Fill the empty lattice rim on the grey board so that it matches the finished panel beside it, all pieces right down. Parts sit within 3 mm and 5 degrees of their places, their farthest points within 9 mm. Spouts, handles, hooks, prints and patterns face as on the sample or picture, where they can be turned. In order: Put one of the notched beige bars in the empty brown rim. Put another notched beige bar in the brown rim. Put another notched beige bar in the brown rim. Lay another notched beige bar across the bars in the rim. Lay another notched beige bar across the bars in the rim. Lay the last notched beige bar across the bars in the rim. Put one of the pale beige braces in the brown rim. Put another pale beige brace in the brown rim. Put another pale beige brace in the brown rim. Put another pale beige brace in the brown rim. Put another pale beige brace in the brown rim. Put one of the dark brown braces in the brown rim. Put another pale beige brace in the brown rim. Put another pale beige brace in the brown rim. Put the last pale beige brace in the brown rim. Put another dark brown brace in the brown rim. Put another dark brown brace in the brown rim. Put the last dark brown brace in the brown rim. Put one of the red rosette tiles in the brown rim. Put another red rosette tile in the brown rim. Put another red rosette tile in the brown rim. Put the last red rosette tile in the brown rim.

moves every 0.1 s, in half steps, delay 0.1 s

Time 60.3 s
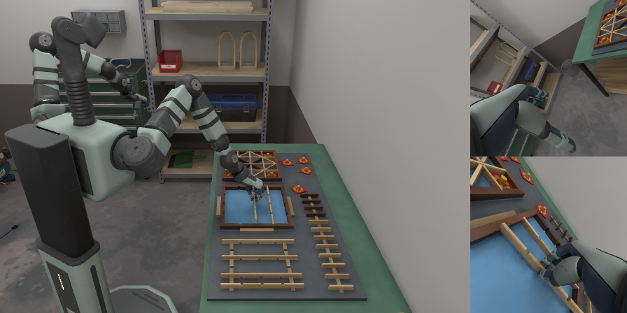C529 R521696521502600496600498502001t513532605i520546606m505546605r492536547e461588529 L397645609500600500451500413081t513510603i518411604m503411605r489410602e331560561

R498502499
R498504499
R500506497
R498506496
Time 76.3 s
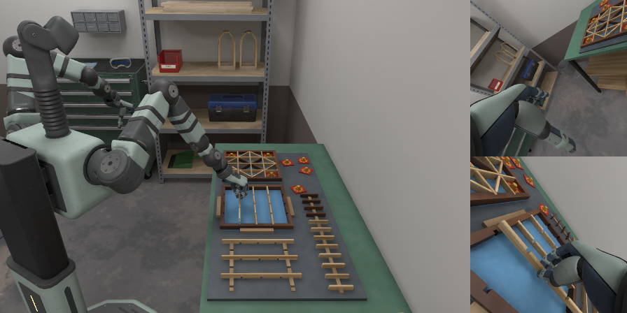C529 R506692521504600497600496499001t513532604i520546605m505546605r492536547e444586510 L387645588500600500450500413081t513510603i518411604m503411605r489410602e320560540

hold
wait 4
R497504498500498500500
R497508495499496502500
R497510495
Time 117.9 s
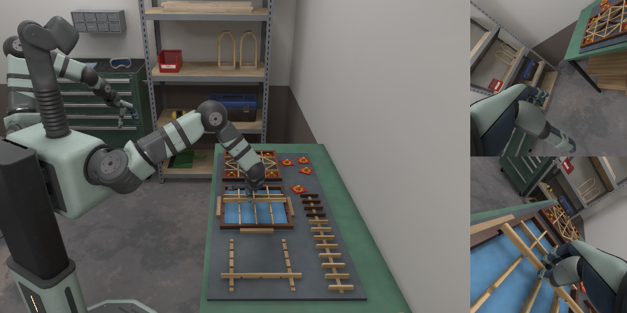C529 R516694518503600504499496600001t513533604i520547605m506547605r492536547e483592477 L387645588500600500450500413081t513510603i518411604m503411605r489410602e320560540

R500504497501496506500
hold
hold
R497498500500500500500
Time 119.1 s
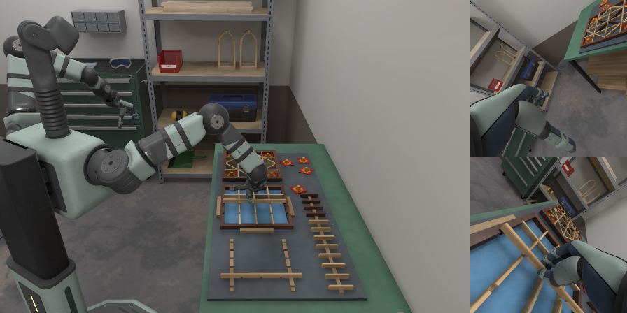C529 R516695518500600504497496600001t513533604i520547605m506547605r492536547e485595476 L387645588500600500450500413081t513510603i518411604m503411605r489410602e320560540

R498510499
hold
hold
hold
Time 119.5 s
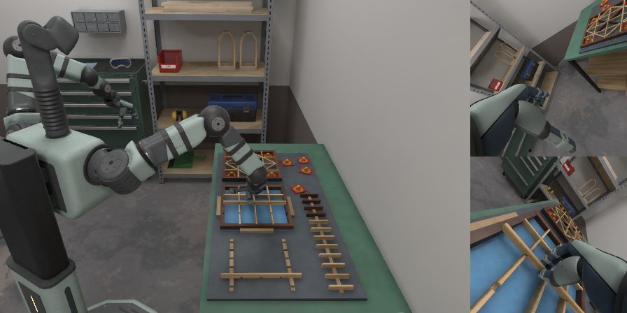C529 R516697518500600504497496600001t513533604i520547605m506547605r492536547e485596476 L387645588500600500450500413081t513510603i518411604m503411605r489410602e320560540

hold
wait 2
R498504499t501517493i498491496m499491496r500500501
R498512499t502523489i497488495m498488494
R498516499t502524489
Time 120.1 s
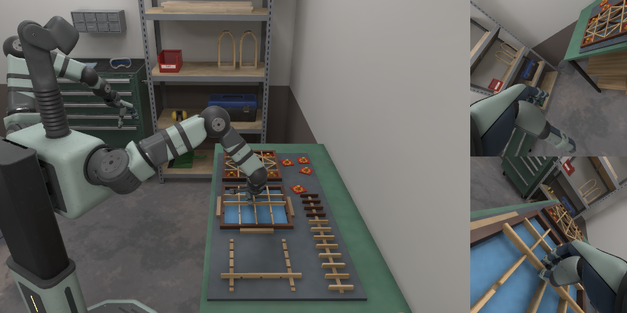C529 R516698518500600504497496600001t513533604i520547605m506547605r492536547e485596476 L387645588500600500450500413081t513510603i518411604m503411605r489410602e320560540

R498516499
R498514499r500500499
R501510498
R501510498
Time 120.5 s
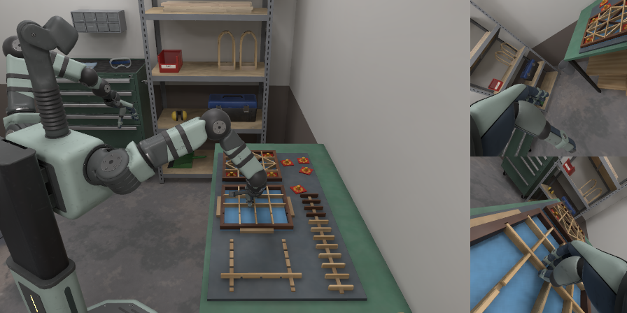C529 R515700518500600504497496600000t511533604i519546605m502546605r492536547e486599476 L387645588500600500450500413081t513510603i518411604m503411605r489410602e320560540

R500510497500500500500
hold
hold
R501506498t501512496i500494498m502494498
R501504498t500501500i500499500m500499500
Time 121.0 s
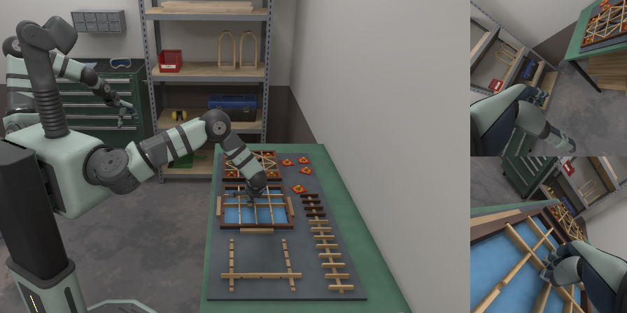C529 R515700518500600505497495600001t511533604i519546605m503546605r492536547e486599476 L387645588500600500450500413081t513510603i518411604m503411605r489410602e321560540

R500504497t500499500i500501500m499500500
R500502497m499501500
Rt500500499i499501499m500501499
Ri499501500m500502500
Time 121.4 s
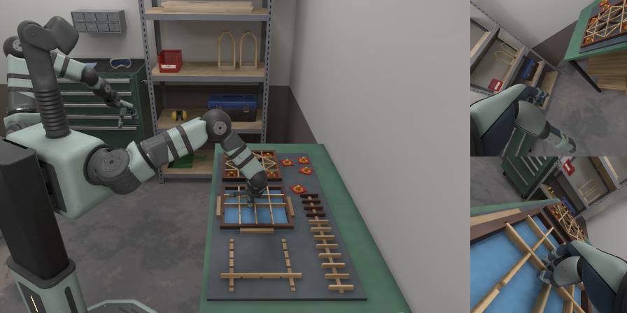C529 R516701518500600504497496600004t511531604i519548605m502548605r492536547e486599476 L387645588500600500450500413081t513510603i518411604m503411605r489410602e321560540

R498498499t500495500i500505500m499505500
R498494499t501493500i501506500m500507500r500499504
R497484500t501493500m502508500r500499505
R498472499t501497500i501502500m503506500r500500505
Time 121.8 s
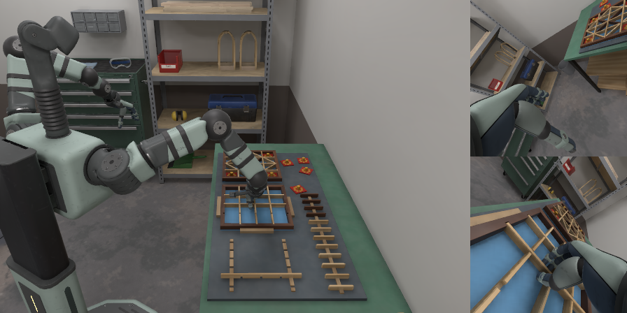C529 R516700518500600504497496600014t512526604i519553605m502553605r492535549e486599476 L387645588500600500450500413081t513510603i518411604m503411605r489410602e320560540

R498462493m503501500r500499505
R495456481t501502500i500501500m502500500r500499504
R497462449t501506499i500499500m501497499r500499502
R498472416t500500501i500500501m500498500r500500501
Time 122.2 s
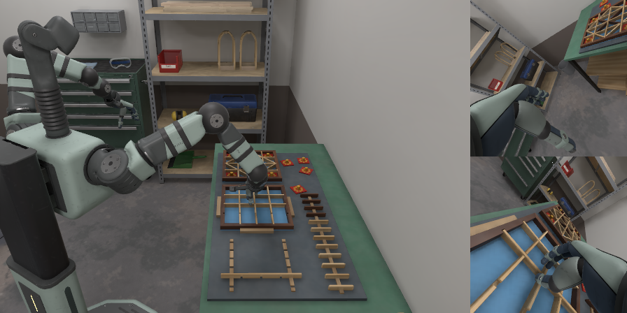C529 R516692515500600504497496600017t513525604i520554605m505556605r492534555e485593475 L387645588500600500450500413081t513510603i518411604m503411605r489410602e320560540

R497484395499500502500t500503500i500499500
R497494388497502500500t500497501i501500500r500500501
R499500386
R499500386t500497500i500501500
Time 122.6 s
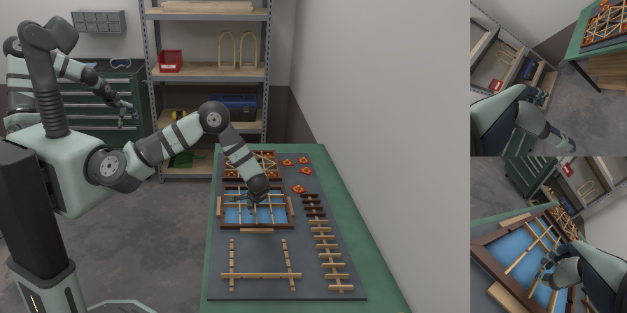C529 R516690489500600503498497600015t513526605i520554605m505554605r492534555e486588462 L387645588500600500450500413081t513510603i518411604m503411605r489410602e320560540

R497498388497500500500
R497498385
R496500387
R497500385497500500500
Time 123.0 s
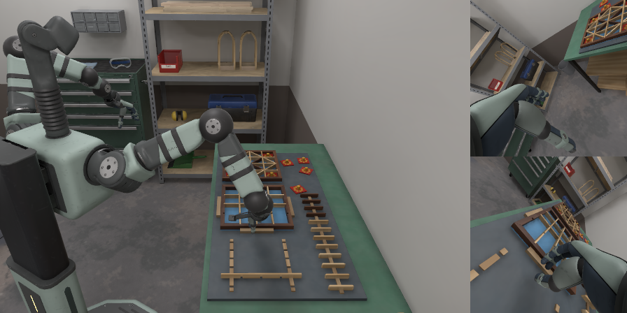C529 R516690468500600502499498600017t513524604i520554605m505554605r492534556e488589453 L387645588500600500450500413081t513510603i518411604m503411605r489410602e320560540

R499498389
R499500392e502520430
R498506396e497520423
R497510408497502500500e499526438
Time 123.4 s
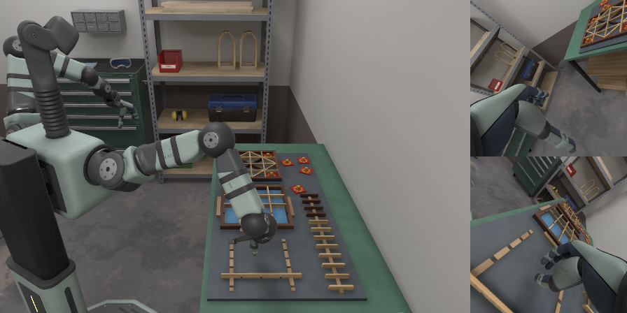C529 R517690444500600501499499600017t513524604i520554605m505554605r492534556e489593439 L387645588500600500450500413081t513510603i518411604m503411605r489410602e321560540

R497516436e500526459
R499518463
R498514483
R498510493
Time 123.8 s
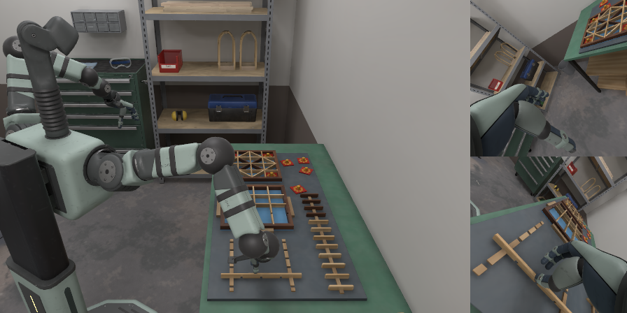C529 R517694432500600500500500600017t513524604i520554605m505554605r492534556e489598429 L387645588500600500450500413081t513510603i518411604m503411605r489410602e321560540

hold
hold
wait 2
R497500500
hold
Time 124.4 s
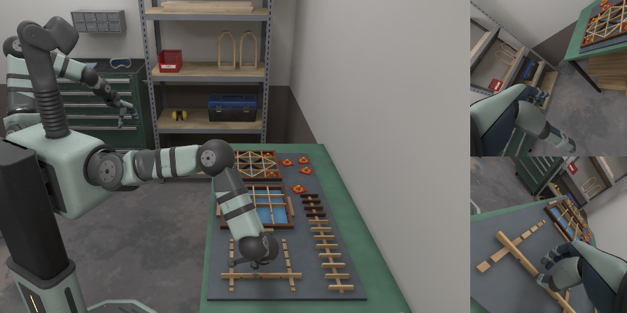C529 R517695431500600500500500600017t513524604i520554605m505554605r492534556e489600428 L387645588500600500450500413081t513510603i518411604m503411605r489410602e320560540

hold
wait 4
R497506500
R497514500501498498500
R498520499
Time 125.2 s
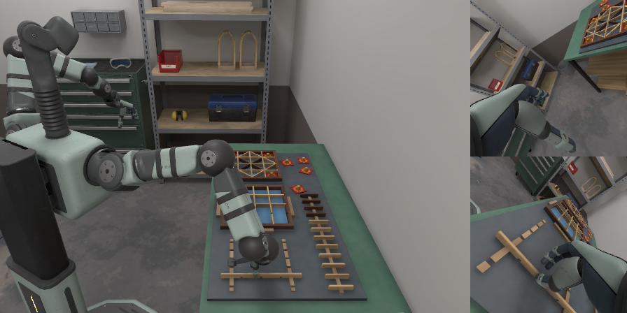C529 R517696432500600500499500600017t513524604i520554605m505554605r492534556e489601428 L387645588500600500450500413081t513510603i518411604m503411605r489410602e321560540

R498518499t500502500i500499500m500499500
R497514498t500503500
R496508499t500507498i500497499m500497499r500500498
R497504500t499500500i501500500m500501500r500499500
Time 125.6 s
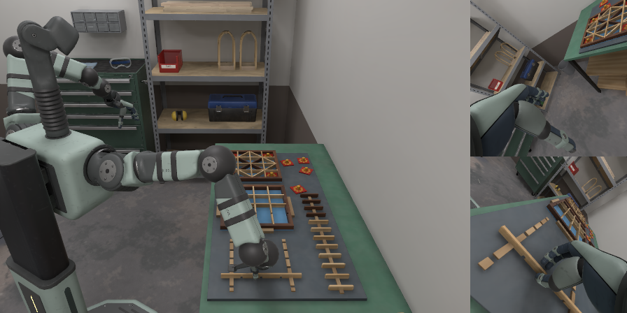C529 R517700432500600501499499600014t513526604i520554605m505553605r492534556e489603427 L387645588500600500450500413081t513510603i518411604m503411605r489410602e321560540

Rt500503500i500499500m500499500r500500499
Rt501506498i499497499m500497499r500500498
Rt500499500i500500501m500500501r500500501
Rt500500501i500497501m500498501
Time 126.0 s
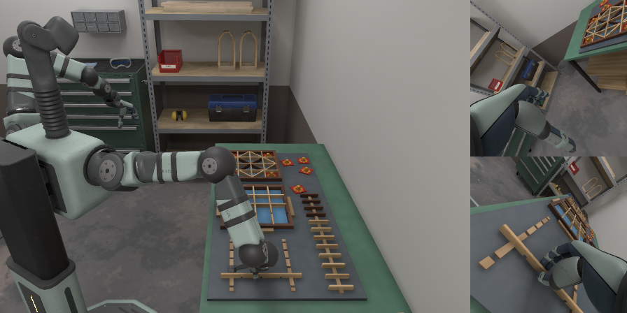C529 R517700432500600500499500600009t513530604i520552605m505552604r492534554e489603427 L387645588500600500450500413081t513510603i518411604m503411605r489410602e320560540

Rt500500502i500497501m500497501
Rt500502501i500494500m500495500
Rt500505500i500493500m500494500
Rt500506500i500493500m500495500
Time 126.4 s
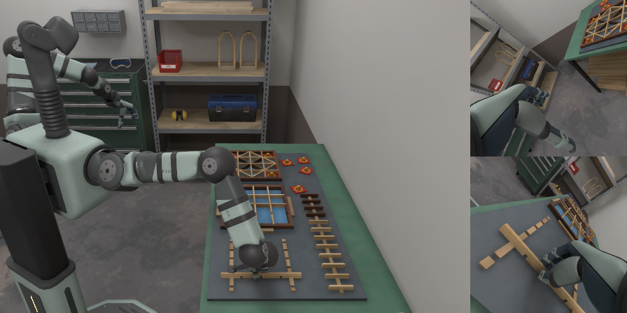C529 R517700432500600500499500600005t513530605i520549606m505549605r492534556e489603427 L387645588500600500450500413081t513510603i518411604m503411605r489410602e321560540

Rt500502499i500497499m500499499
Rt501507497i499496498m500498498r500500499
Rt501513495i499496498m500497498r500500497
Rt501515495i499495498m500496498
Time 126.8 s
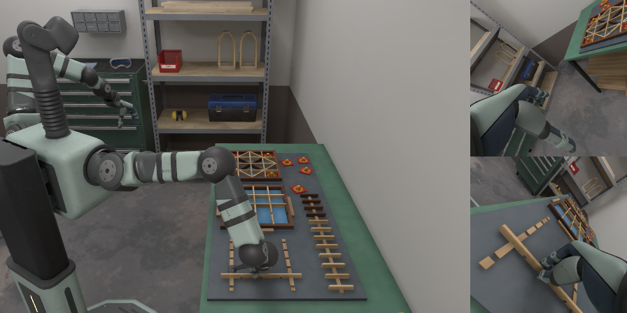C529 R517700432500600500499500600002t513530605i520544606m505546605r492534556e489603427 L387645588500600500450500413081t513510603i518411604m503411605r489410602e321560540

R497496498i499495497r500500497
R497488498i498495497r500500498
R498478499i498495497r500500498
R497470500i498495497r500500498
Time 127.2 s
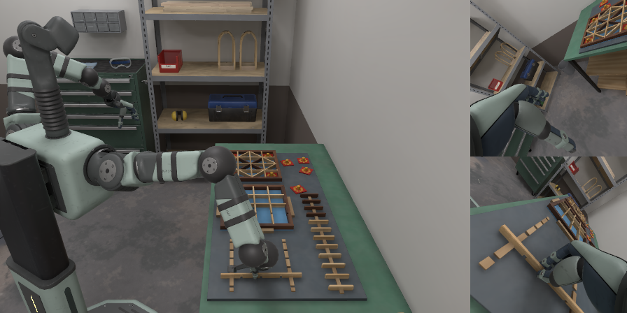C529 R517699432500600500499500600001t513531605i520544606m506545605r492534552e489602427 L387645588500600500450500413081t513510603i518411604m503411605r489410602e321560540

R497464507
R498460532t503514495i500497498m499495498r500500498
R500458561501500498500
R498470588
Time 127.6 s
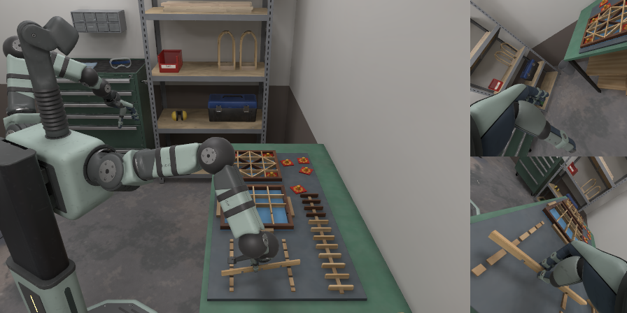C529 R517692434500600501499500600001t511531605i519543606m506546605r492534550e489597431 L387645588500600500450500413081t513510603i518411604m503411605r489410602e321560540

R496484607503500500500i499497498r500501498
R496494614
R497498613
R498498611501502498500
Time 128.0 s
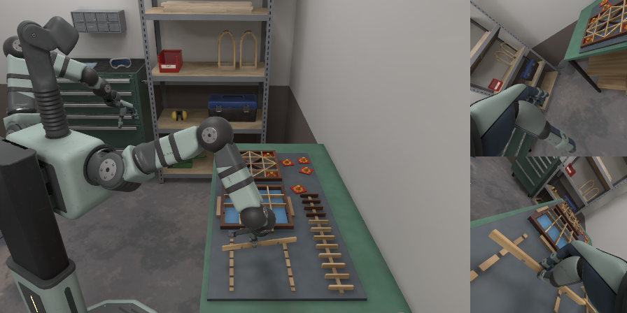C529 R517689456501600502499498600001t511531605i520543606m505546605r492534548e488590443 L387645588500600500450500413081t513510603i518411604m503411605r489410602e321560540

R497496616t504514495i499497498r499501499
R496496614502500497500
R497498613
R498500606503500500500
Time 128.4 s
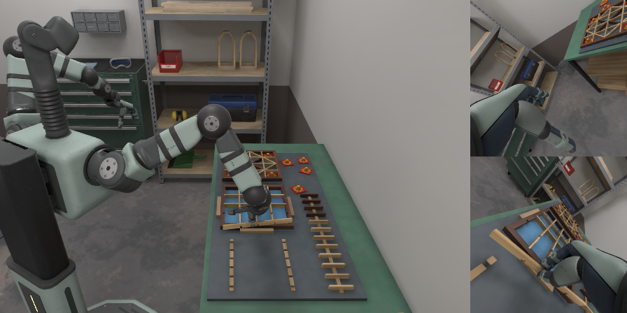C529 R516689480502600502499498600001t511531605i519543606m505546605r491535547e486587456 L387645588500600500450500413081t513510603i518411604m503411605r489410602e321560540

R498504593
R498508567501500498500
R498510542
R498510519
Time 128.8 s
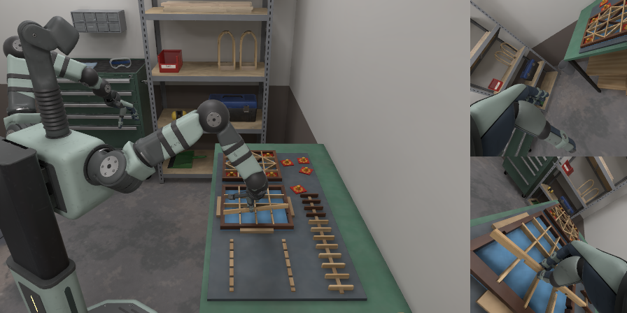C529 R516690500502600503499497600001t511531605i519543606m505546605r491536547e485588465 L387645588500600500450500413081t513510603i518411604m503411605r489410602e320560540

R498508506
hold
Rt505514495i500497498r500501500
hold
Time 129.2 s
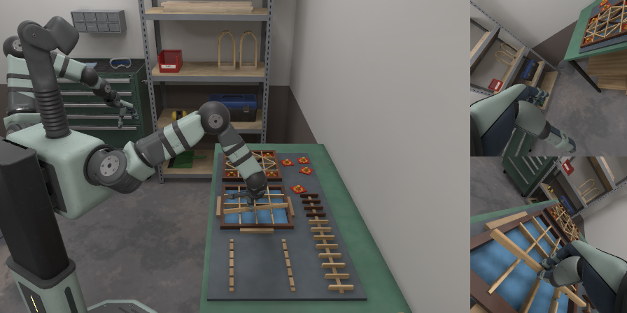C529 R516692503502600503499497600001t511531605i519543606m505546605r491536547e485589467 L387645588500600500450500413081t513510603i518411604m503411605r489410602e320560540

hold
hold
hold
hold
R497502500503510500500
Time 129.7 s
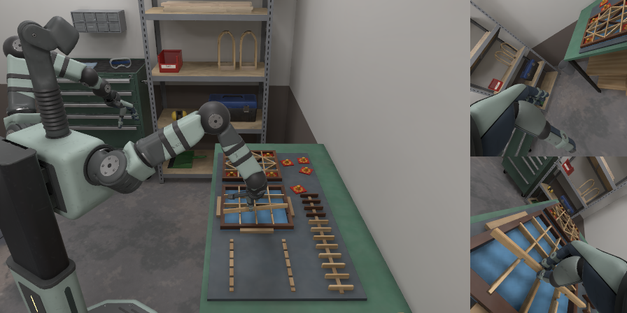C529 R516692503502600503499497600001t512531605i520543606m505546605r491536547e485589467 L387645588500600500450500413081t513510603i518411604m503411605r489410602e320560540

R499506502503520500500
R500506500503522500500
R498504499501518498500
R498502499500510500500
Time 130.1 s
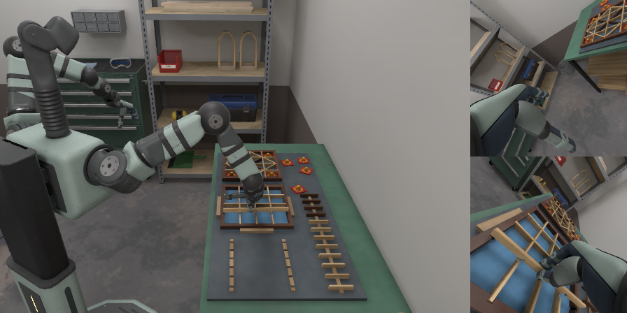C529 R516694503502600505512495599001t512531605i520543606m505546605r491536547e485589466 L387645588500600500450500413081t513510603i518411604m503411605r489410602e320560540

R497500500500504500500
hold
hold
hold
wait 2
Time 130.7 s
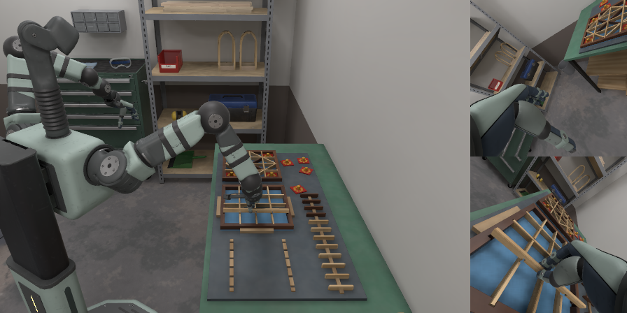C529 R516694503503600505515495599001t512531605i520543606m505546605r491536547e485589466 L387645588500600500450500413081t513510603i518411604m503411605r489410602e320560540

R498494499500498500500
R498492499
R497496500
R496504499
R497508498
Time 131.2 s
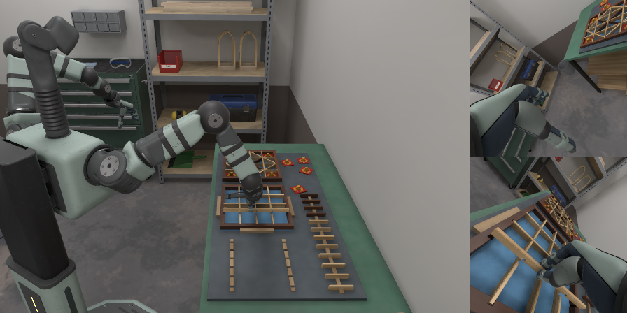C529 R516694503503600505514495599001t513531605i520543606m505546605r491536547e485589466 L387645588500600500450500413081t513510603i518411604m503411605r489410602e320560540

R498508499
R497510500
R498510499
hold
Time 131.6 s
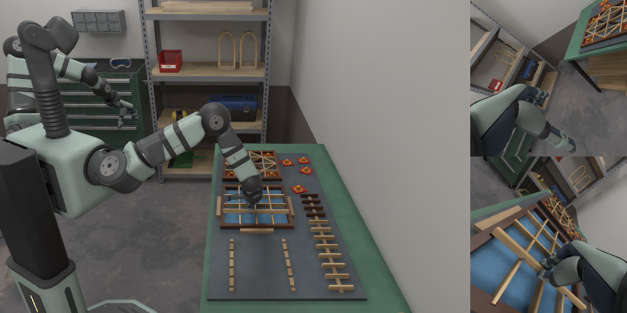C529 R516695503503600505514495599001t513531605i520543606m505546605r491536547e486590466 L387645588500600500450500413081t513510603i518411604m503411605r489410602e320560540

R498508499
hold
hold
hold
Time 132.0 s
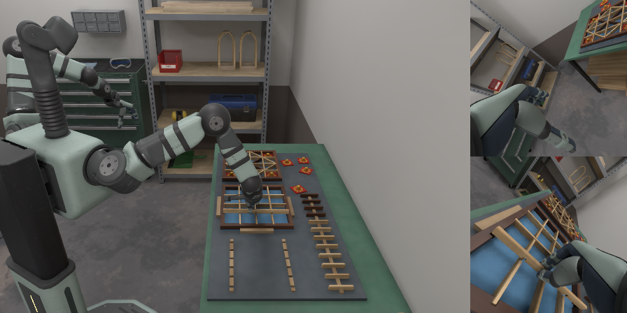C529 R516696503503600505514495599001t513531605i520543606m505546605r491536547e486591466 L387645588500600500450500413081t513510603i518411604m503411605r489410602e321560540

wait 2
R497504498
R497500498
R498498499
R497496500
